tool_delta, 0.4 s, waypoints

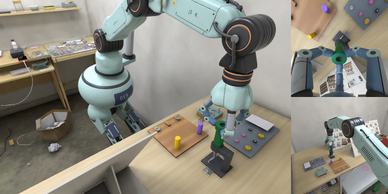R 201 336 353, -1 100 -1, 70 0 -71, 31, tips 0 -24 132, 20 11 132, -20 12 132. Base. Camera 478, -2 53 85, 100 4 0

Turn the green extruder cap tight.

R500499499500500608485t500512493i484490489m515489489 B500500500
